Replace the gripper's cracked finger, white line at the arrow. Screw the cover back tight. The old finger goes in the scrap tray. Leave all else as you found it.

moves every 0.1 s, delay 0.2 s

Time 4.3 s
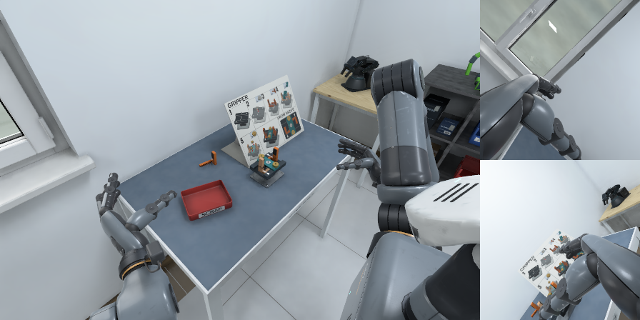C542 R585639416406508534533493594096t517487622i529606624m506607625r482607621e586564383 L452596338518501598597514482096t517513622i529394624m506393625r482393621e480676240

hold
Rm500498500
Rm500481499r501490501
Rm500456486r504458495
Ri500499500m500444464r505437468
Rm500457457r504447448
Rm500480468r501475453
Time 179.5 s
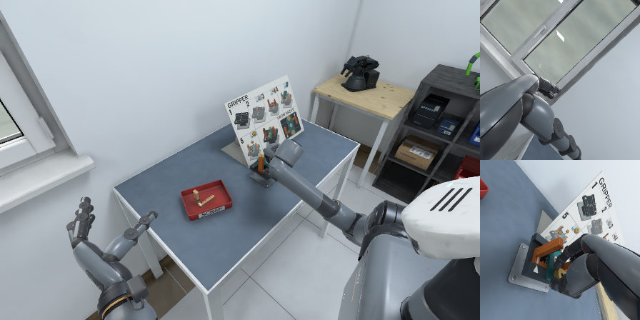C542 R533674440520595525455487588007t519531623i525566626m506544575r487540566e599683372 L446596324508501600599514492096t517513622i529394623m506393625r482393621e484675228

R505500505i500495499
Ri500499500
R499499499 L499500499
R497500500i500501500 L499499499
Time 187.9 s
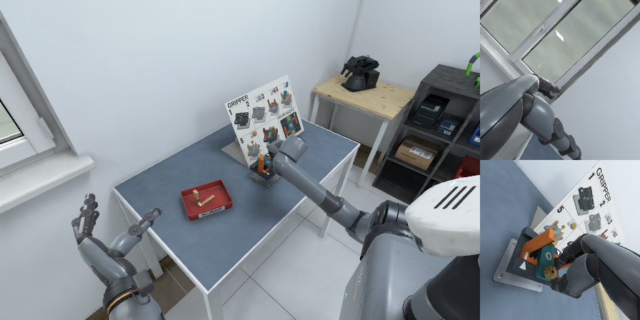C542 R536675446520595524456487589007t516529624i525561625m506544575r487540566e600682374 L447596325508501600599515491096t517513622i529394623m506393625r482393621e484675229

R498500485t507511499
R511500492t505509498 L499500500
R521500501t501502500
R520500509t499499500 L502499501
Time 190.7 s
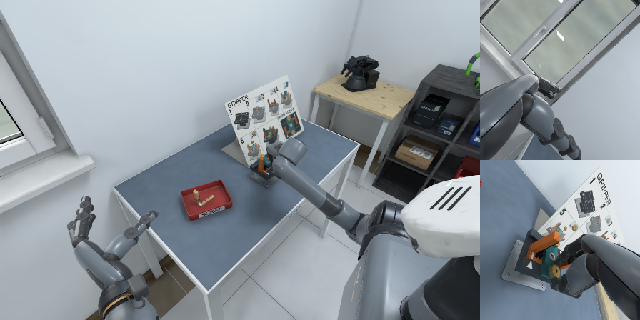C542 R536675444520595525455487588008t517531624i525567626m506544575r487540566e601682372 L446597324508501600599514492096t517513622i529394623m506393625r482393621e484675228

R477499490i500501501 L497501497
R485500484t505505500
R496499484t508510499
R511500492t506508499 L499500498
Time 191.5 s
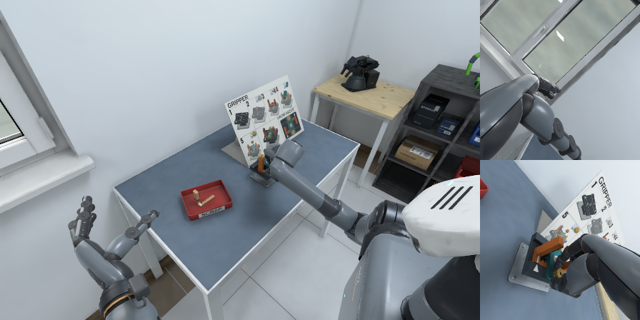C542 R533675440519595525455486588006t519532624i525566626m506544575r487540566e600683372 L446596324508501600599514492096t517513622i529394623m506393625r482393621e484675228

R491500509i500493498
R480500499i500498499 L500500500
R478500490i500501500 L497501498
R485500484t505505499 L498501498
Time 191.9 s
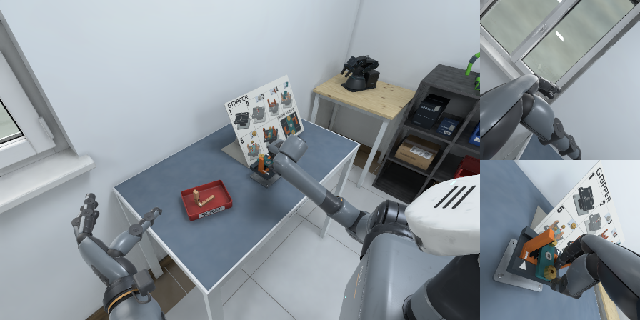C542 R536675446520595524456487589007t516529624i525561625m506544575r487540566e600682374 L448596326508501600599515491096t517513622i529394623m506393625r482393621e484675229

R496499484t508509499 L498501498
R510500492t505508498
R520500501t501502500
R518500510t499499500
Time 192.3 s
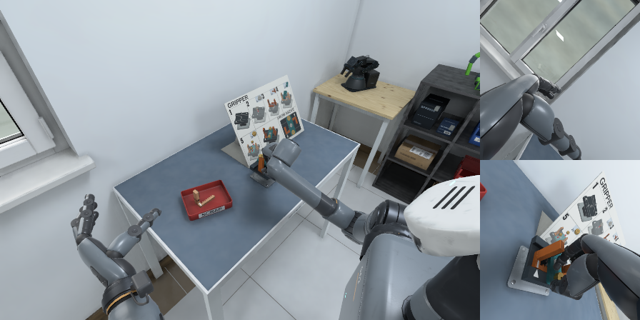C542 R531675441520595525456486589007t517530624i525562625m506544575r487540566e597683373 L447596325509501600599514491096t517513622i529394623m506393625r482393621e484675228

R515500517e508496504 L502499501
R511501513i499493499 L503499503
R506500505i499493499
Ri500498499
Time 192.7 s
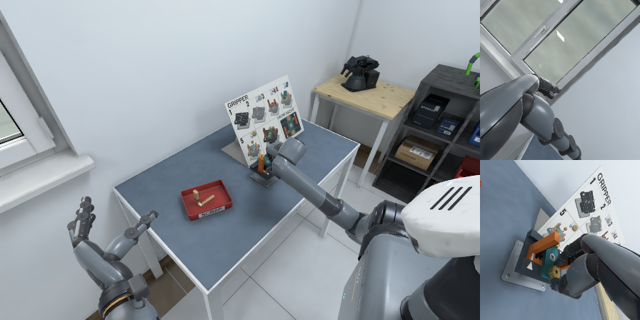C542 R536675444520595525455487588008t517530623i525567626m506544575r487540566e601682373 L446596324508501600599514492096t517513622i529394623m506393625r482393621e484675228

R498499499i500501500 L498500498
R497500499t500497500i501505500 L499500498
R498500500500499500500t500492500i501510500
R499500500499498501500i501508500
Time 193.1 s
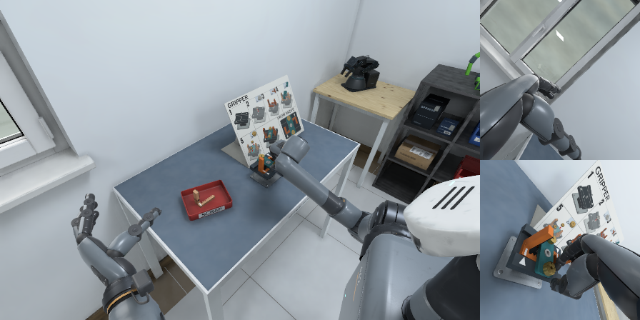C542 R538675445520595524456487589005t517531623i525561624m506544575r487540566e602682373 L447596325509501600599514491096t517513622i529394623m506393625r482393621e484675229

R498500498497495503500i501505500 L500500499
R496500498496492505500i500501500
R496500498494489507500 L500500500
R496501498493487509500
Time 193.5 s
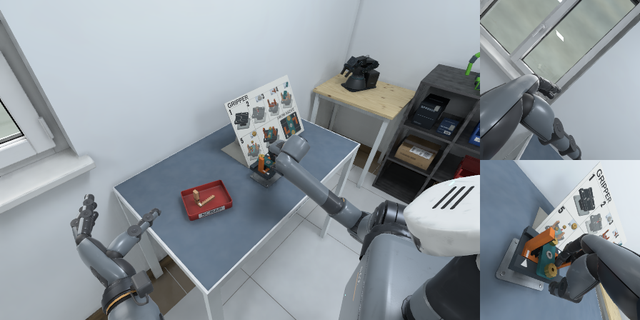C542 R537675445517596523453487587017t517523623i526570625m506544575r487540566e602682372 L447596325508501600599514492096t517513622i529394623m506393625r482393621e484675228

R497501498494489507500
R498500499497493504500
R499499500499497502500
hold
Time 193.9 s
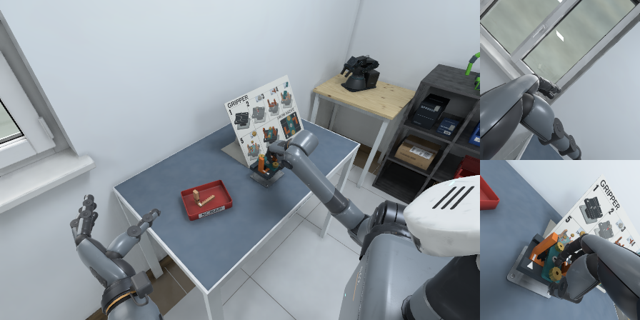C542 R534675443503599516440489579018t517523623i526570625m506544575r487540566e602683371 L447596325508501600599514492096t517513622i529394623m506393625r482393621e484675228

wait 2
Rt500504500i500496500
R499500499
R499500499500501500500t500504500
R500500500t500503500i500496500
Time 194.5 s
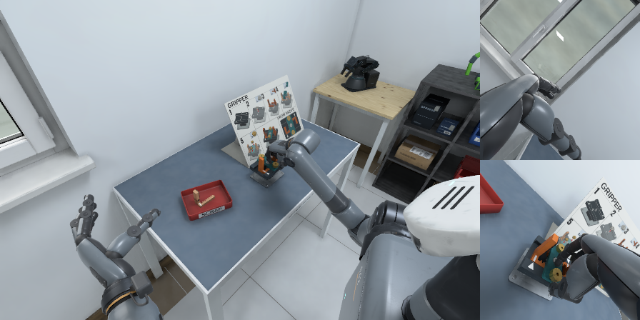C542 R534675443501599515438489578017t517523623i526570625m506544575r487540566e602683370 L447596325508501600599514492096t517513622i529394623m506393625r482393621e484675228

Rt500503500
R500500500500501500500t500498500i500496500
Ri500496500
R500500500500501500500t500505499i500496499
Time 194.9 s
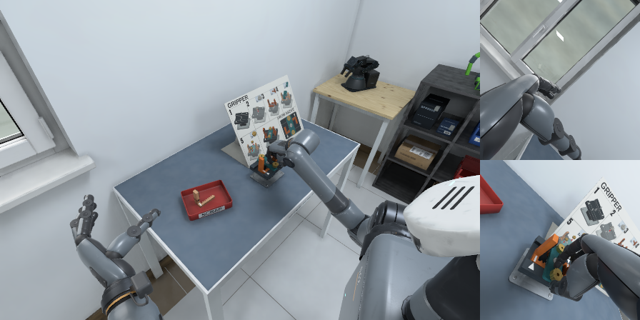C542 R534675443501599515439489578011t517527623i525565625m506544575r487540566e602684370 L447596325508501600599514492096t517513622i529394623m506393625r482393621e484675228

R501500500499502500500t501513497i499490496m500500497r500500497
R501500500499504500500t501515497i499488496
R500500500500509500500t501509498i499492497m500500497r500500497
R500500500501513500500t501509498i499491497m500500497r500500497
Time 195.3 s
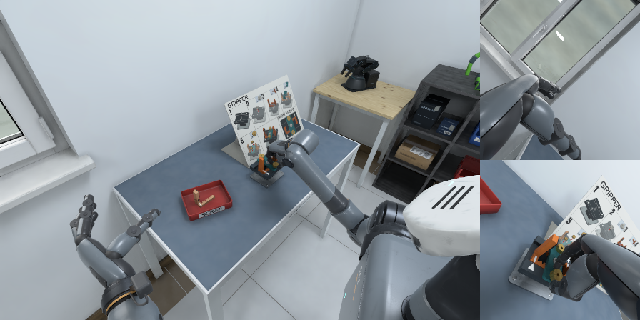C542 R534675443502599515440489580009t517528623i525563624m506544574r487540566e601684370 L447596325508501600599514492096t517513622i529394623m506393625r482393621e484675228

R500500500500515500500t502509498m500500497r500500497
R500500500500516500500m500500497r500500497
R500500500500516500500
R501499500500515500500t504509498m500500497r500501497
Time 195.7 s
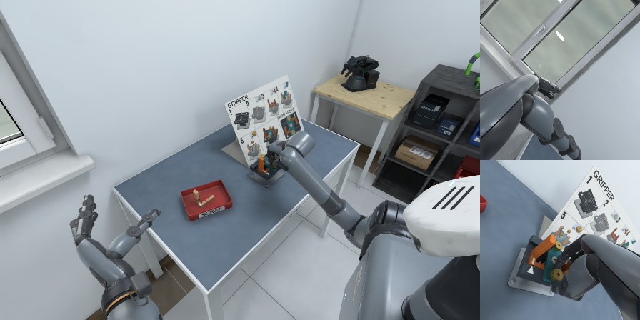C542 R534675443504599514455489589008t515528623i525562624m506544570r487540562e598684371 L447596325508501600599514492096t517513622i529394623m506393625r482393621e484675228

R501500500500512500500t505511498i499489497m500500497
R501500500500508499500t506514497i499487496m500500497r500501498
Rt506516496i499485495m500500497r500501498
R501500500500501500500t506518494i498482493m500501498
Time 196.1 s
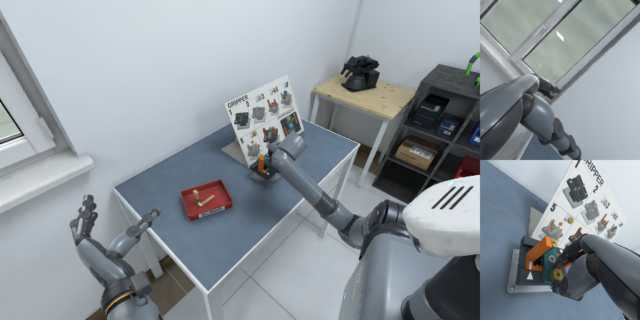C542 R534675443507599513475489596008t514528623i525562624m506544567r487541558e594684371 L447596325508501600599514492096t517513622i529394623m506393625r482393621e484675228

Rt506520494i498480492r500501499
Rt507521493i498479491
Rt505516495i498484494
Rt502505499i500495499
Rt500499500i500501500
Rt500499500i500501500
Rt500498500i500502500
R501499500t500498500i500502500
